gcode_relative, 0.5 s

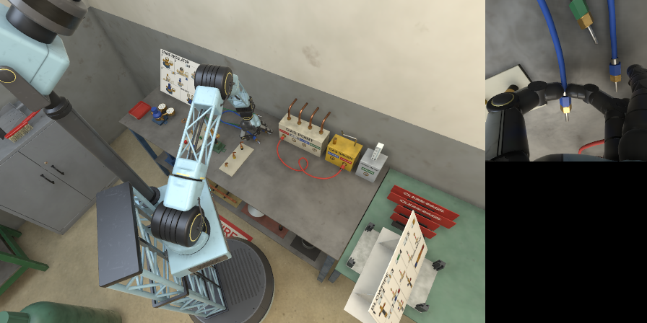R 484 593 37, 6 -2 -100, 99 15 5, 2, tips 0 -16 157, 30 101 173, 0 9 160, -30 108 170. Base. Camera 278 -404 1344, 6 55 -84, 94 -32 -15

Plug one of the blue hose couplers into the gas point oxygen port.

G91 G1 X8.5 Y-5.2 Z116.1 A-7.1 B-1.3 C0.9 S0.0
M100 (thumb) 0.0 2.0 0.0
M100 (index) 0.0 -2.1 0.6
M100 (middle) 0.0 -2.2 -1.9
